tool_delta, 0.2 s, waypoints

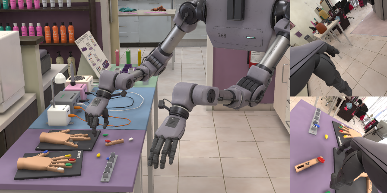R -209 683 1712, -2 100 1, -52 0 -86, 39, tips 15 11 116, 24 86 123, 5 44 74, -11 40 66, -27 37 59. L 38 600 1258, -11 99 -9, 48 13 87, 96, tips 15 12 123, 26 -105 124, 5 -106 125, -16 -106 122, -40 -102 103. Base. Camera 739, -1 30 95, 100 2 0

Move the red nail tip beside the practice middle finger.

R528499515499502511487t500510493i499491487m500500499r500500500l500500500 L500500500500500500500i500500500m500500500 B500500500
